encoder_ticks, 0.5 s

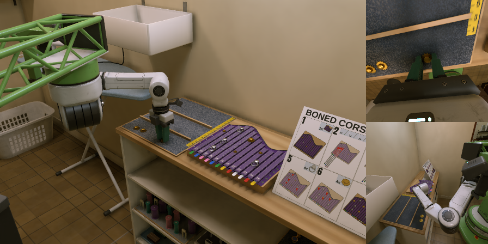R joints -48 82 96 114 -80 -88 134, 707 -69 27, 0 0 -100, -36 -93 0, 26. Torso joints 327. Base. Camera -361 -617 752, 81 34 -48, 38 -93 -3
1507,2978,3143,3346,1139,1052,3574,26,327,0,0,2048

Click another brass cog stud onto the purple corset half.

1506,2975,3146,3347,1142,1054,3574,0,327,0,0,2048
